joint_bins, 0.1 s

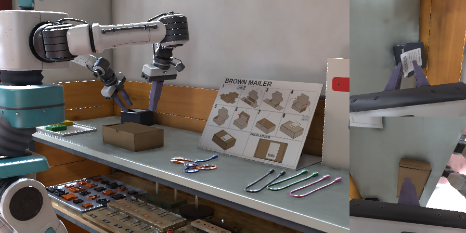R joints 98 37 -101 93 -73 67 -36, 503 -94 158, 3 34 -94, -100 4 -2, 0. L joints 96 40 -118 84 -128 49 -10, 686 301 102, 65 15 -75, 73 17 67, 32. Torso joints 352. Base. Camera -577 -1350 393, 68 72 -16, 72 -69 0

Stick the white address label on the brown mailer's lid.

128 128 128 128 128 128 128 0 128 129 128 129 127 127 129 58 128 128 128 128
